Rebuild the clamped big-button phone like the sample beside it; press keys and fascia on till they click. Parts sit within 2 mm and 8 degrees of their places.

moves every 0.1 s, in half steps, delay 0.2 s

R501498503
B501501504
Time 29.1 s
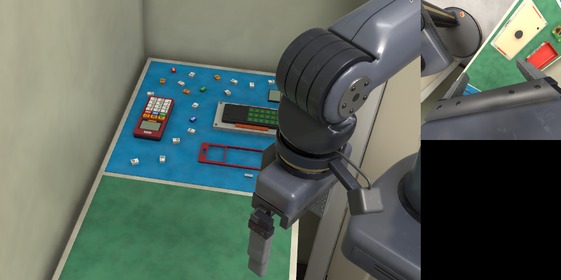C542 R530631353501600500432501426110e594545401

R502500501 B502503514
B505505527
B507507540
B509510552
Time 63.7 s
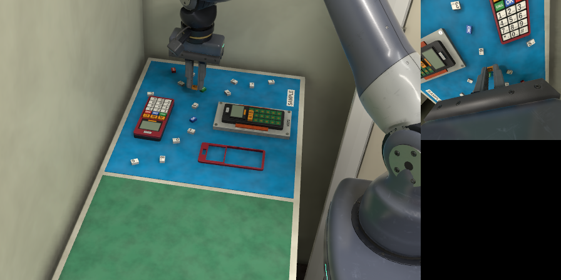C542 R501687504500600500403500523014e544574453

R566488464500400500500
R565494466500402500500
R563498465501402498500
R563502465501404498500
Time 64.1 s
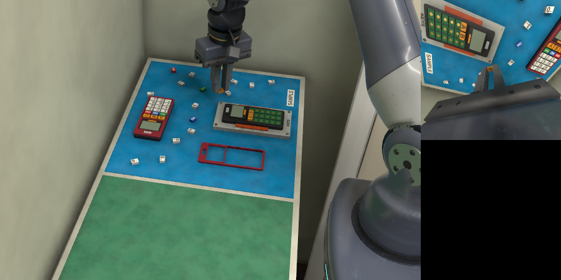C542 R516683496499600500416500446014e552565447

R553506471501418498500
R540510478500438500500
R522508487498464499500
hold
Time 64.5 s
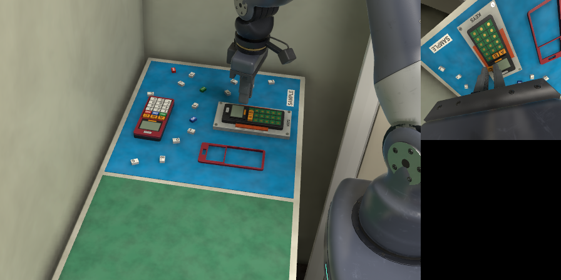C542 R529684489500600500469500405014e559559444

hold
hold
R500508500
R500514500
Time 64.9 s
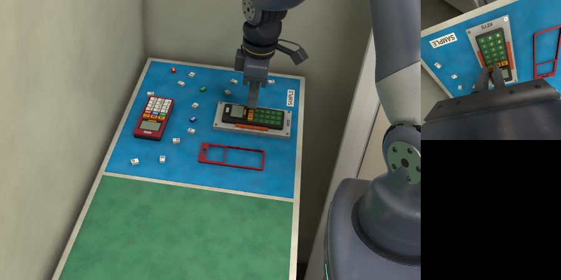C542 R532685487500600500485499401014e560559444

R500512500
R500506500502500501505
hold
R501500498
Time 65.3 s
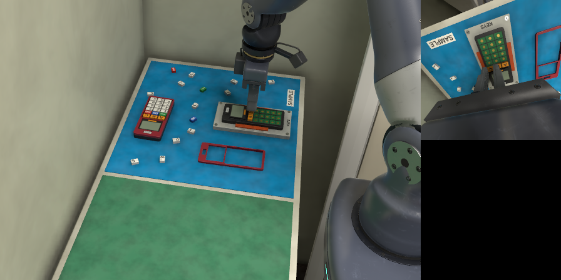C542 R532687487500600499484499401014e559560445

R501500498
hold
R500494500
R501488503
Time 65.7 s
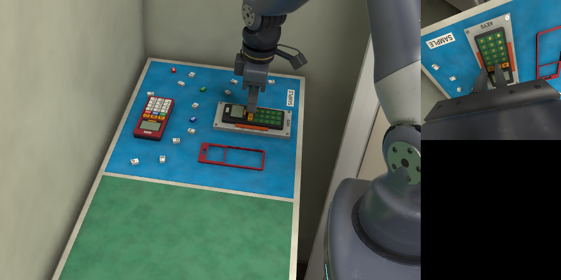C542 R532687487500600500484500401019e559560445

R504494513
R505504521
R503516515
R502524505
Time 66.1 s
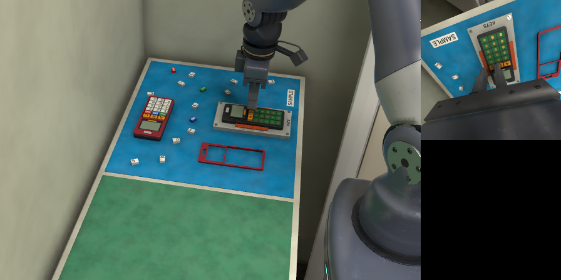C542 R532686489500600500484500401019e559560445

R502520501
hold
hold
R502500501
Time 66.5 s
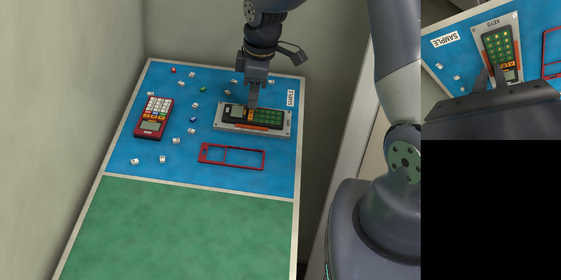C542 R532688490499600500484499401019e559561447

R499484502501502498507
R482478513503510499500
R460482527503520499500
R441494542500532500500
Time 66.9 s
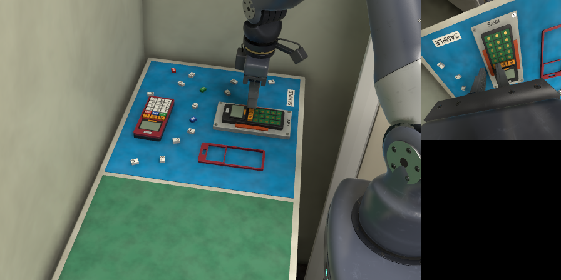C542 R532686491500600499483499402026e559561446

R429502551500540500500
R424508553500542500500
R426514552500540500500
R437520544501534503500
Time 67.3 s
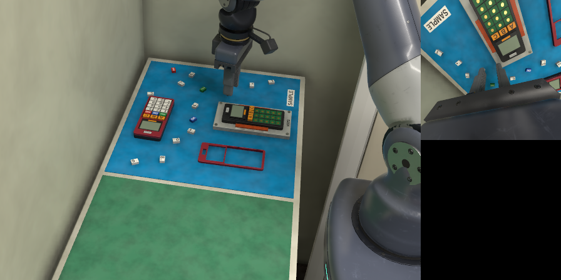C542 R518685500500600500459500409026e554566450

R451522535501526503500
R473512518500514500500
R493502505500506500500
hold
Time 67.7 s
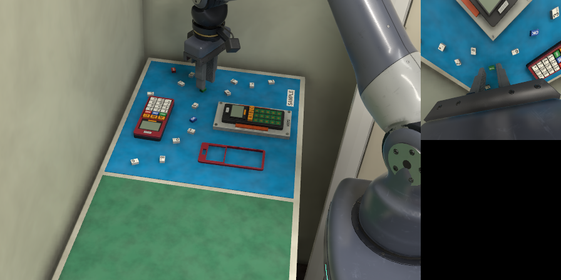C542 R506689509500600500439500421026e546576456

R503498499
hold
hold
R501512498
R501522498502498501494
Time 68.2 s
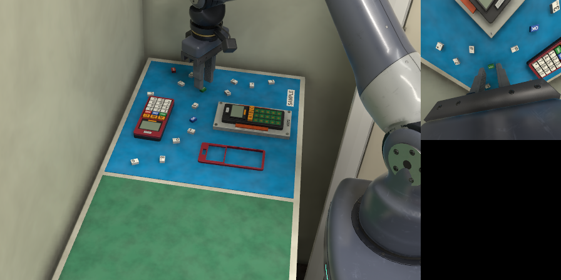C542 R505689510500600500438500422026e545578457

R501518498
R501506498500500500489
R501502498
hold
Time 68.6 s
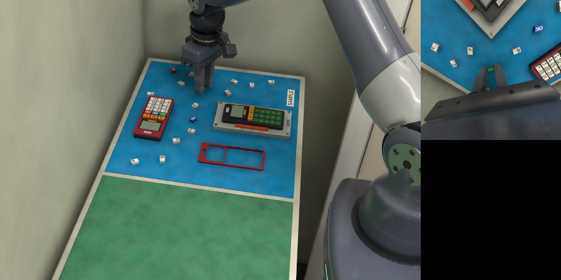C542 R505692510500600500439500421020e544579458

R501490498
R502480496500504500497
R510474489500524500500
R520474479500548500500
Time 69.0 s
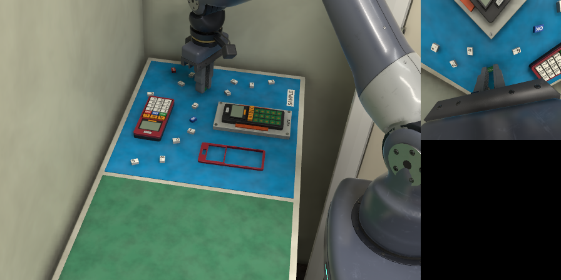C542 R505692509500600500438500421014e544579457

R529476470500574500500
R535478462500590500500
R537480458499596502500
R537484458499598502500
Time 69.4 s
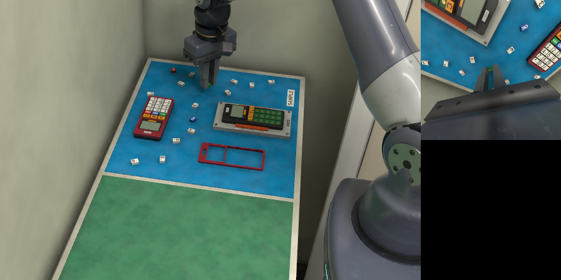C542 R509687506500600500416500446014e547573454

R536486460500598500500
R536488460500596500500
R536492460500596500500
R538496461499598502500
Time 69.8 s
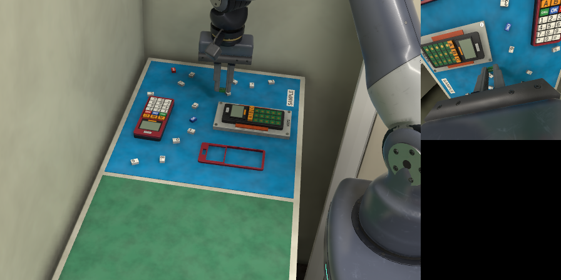C542 R516684498500600500400500507014e552565448

R539498459499600502500
R537498458500600500500
R536502460498598499500
R536506460497596501500
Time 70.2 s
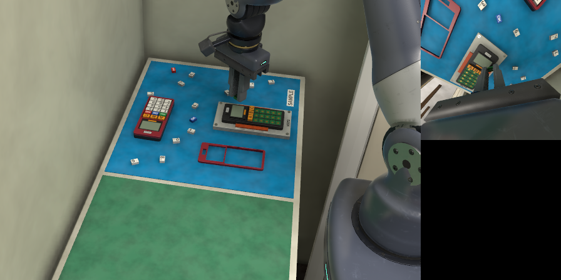C542 R525683488499600500436499577014e557560443

R530510468499580502500
R524512474500564500500
R514508485500536500500
R505502496500512500500
